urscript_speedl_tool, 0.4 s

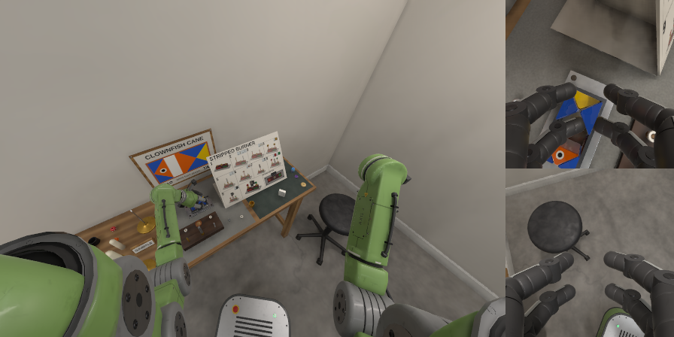R 435 531 302, 49 86 14, 28 -1 -96, 28, tips 18 -23 147, 18 22 146, -18 23 146, -18 -23 146. L -268 764 466, 31 85 43, 81 0 -58, 25, tips 18 21 147, 18 -21 147, -18 -11 143, -18 11 144. Base. Camera 832, 0 75 67, 100 0 0

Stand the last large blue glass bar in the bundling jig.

speedl(in_tool([0.000, 0.000, 0.000, 0.00, 0.00, 0.00]), a=5) # right
rq_move(197) # right
set_thumb([0.000, 0.000, 0.000]) # right
set_index([0.000, 0.000, 0.000]) # right
set_middle([0.000, 0.000, 0.000]) # right
set_ring([0.000, 0.000, 0.000]) # right
speedl(in_tool([-0.012, 0.003, 0.022, 0.00, 0.00, 0.00]), a=5) # left
rq_move(203) # left
set_thumb([0.000, 0.000, 0.000]) # left
set_index([0.000, 0.000, 0.000]) # left
set_middle([0.000, 0.000, 0.000]) # left
set_ring([0.000, 0.000, 0.000]) # left
set_base([0.000, 0.000, 0.000])
